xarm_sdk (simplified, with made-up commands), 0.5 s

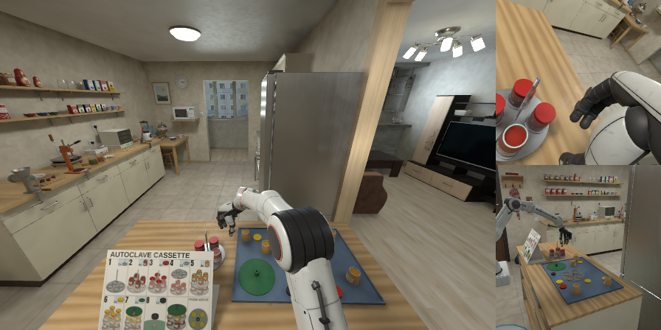R 737 268 169, 1 1 -100, 78 63 1, 52, tips 22 30 177, 33 104 178, 9 103 178, -14 57 94, -30 56 84. Base. Camera 35 157 819, 93 0 -37, 0 -100 0
arm.set_servo_cartesian([736.9, 267.7, 169.1, 179.4, 0.0, 129.1])
arm.set_gripper_position(325)
arm.move_thumb(21.6, 30.1, 176.6)
arm.move_index(33.4, 103.6, 178.3)
arm.move_middle(9.3, 103.5, 177.9)
arm.move_ring(-13.8, 56.9, 93.6)
arm.move_little(-30.5, 55.6, 84.3)
base.move(0.0, 0.0, 0.0)

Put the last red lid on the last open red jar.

arm.set_servo_cartesian([705.9, 147.2, 153.8, 180.0, 0.0, 107.6])
arm.set_gripper_position(368)
arm.move_thumb(21.7, 26.4, 176.7)
arm.move_index(33.4, 106.8, 178.1)
arm.move_middle(9.3, 106.7, 177.8)
arm.move_ring(-13.8, 57.3, 93.6)
arm.move_little(-30.1, 56.2, 84.3)
